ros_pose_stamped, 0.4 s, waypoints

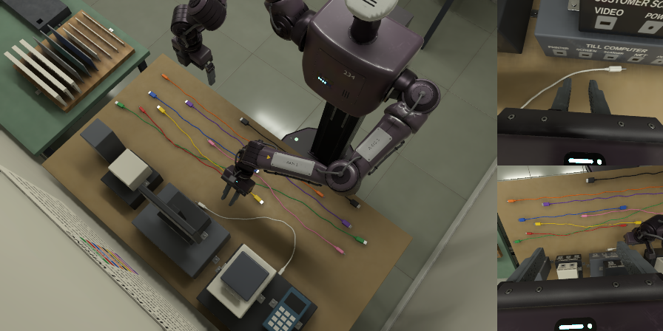R 381 -344 463, 0 0 -100, 0 100 0, 110. L 561 -95 87, 65 1 -76, 0 -100 -1, 26. Base. Camera 807 233 1475, -27 -24 -93, -64 77 -1
right_pose: {position: {x: 0.3815, y: -0.3440, z: 0.4632}, orientation: {x: 0.000, y: -1.000, z: -0.001, w: 0.001}}
right_gripper: {position: 0.1100}
left_pose: {position: {x: 0.5609, y: -0.0953, z: 0.0868}, orientation: {x: -0.938, y: 0.001, z: -0.346, w: 0.003}}
left_gripper: {position: 0.0260}
base: {forward: 0.0000, left: 0.0000, turn_left: 0.000}

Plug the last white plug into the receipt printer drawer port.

right_pose: {position: {x: 0.3803, y: -0.3435, z: 0.4635}, orientation: {x: 0.000, y: -1.000, z: -0.001, w: 0.000}}
left_pose: {position: {x: 0.5821, y: -0.1260, z: 0.0771}, orientation: {x: -0.940, y: 0.002, z: -0.342, w: 0.001}}
base: {forward: -0.0005, left: -0.0003, turn_left: 0.000}
